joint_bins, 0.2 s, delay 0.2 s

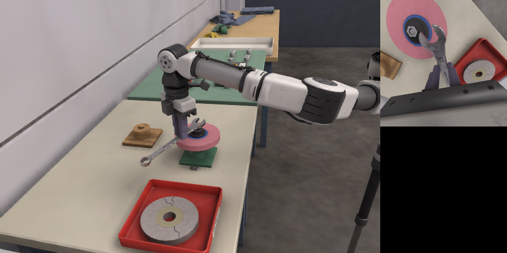R joints -46 104 84 71 -101 -100 -67, 840 106 1013, 0 1 -100, -66 75 1, 20. Torso joints 599. Base. Camera 699 854 1467, 13 -86 -50, -99 -11 -7

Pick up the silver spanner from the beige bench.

135 129 125 127 128 125 136 0 128 128 128 128
